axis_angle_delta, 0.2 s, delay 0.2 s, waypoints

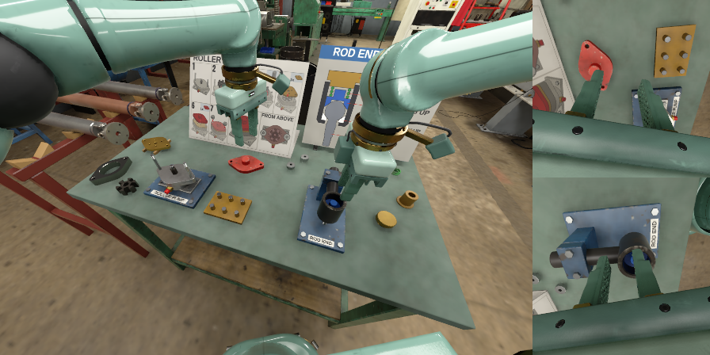R 388 -206 142, 1 0 -100, -95 31 -1, 28. L 563 -16 171, 0 0 -100, -72 69 0, 43. Base. Camera 182 -11 424, 67 -10 -73, -14 -99 0

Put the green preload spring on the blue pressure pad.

right position: 4.2 -8.7 0.5; rotation: -0.03 0.03 1.00 6.8; gripper: 3.6
left position: 0.0 -0.1 -0.1
base: 0.0 0.0 0.0
